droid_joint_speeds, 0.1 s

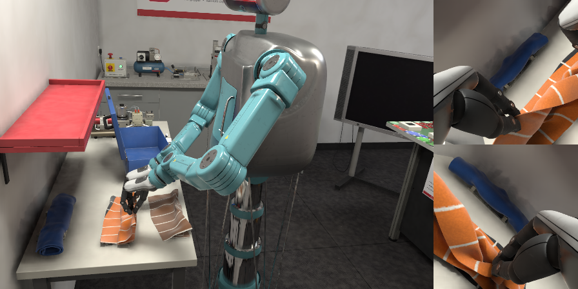R joints 17 19 -64 87 -28 -57 78, 420 -78 55, 24 1 -97, 97 1 24, 0, tips 15 39 125, 20 47 125, 5 49 127. L joints 44 34 -93 103 -5 -59 85, 415 88 110, 17 -4 -98, -96 23 -17, 0, tips 16 -39 125, 24 -51 126, 3 -50 126. Torso joints 539. Base. Camera 405 1156 768, -21 -90 -37, -98 20 6

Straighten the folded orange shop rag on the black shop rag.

[-0.02, 0.06, 0.03, 0.16, 0.05, -0.08, -0.08, 1.00, 0.000, 0.000, 0.000, 0.000, 0.000, 0.000, 0.000, 0.000, 0.000, 0.00, 0.00, 0.00, 0.00, 0.00, 0.00, 0.00, 1.00, 0.000, 0.000, 0.000, 0.000, 0.000, 0.000, 0.000, 0.000, 0.000, 0.000, 0.000, 0.000, 0.00]
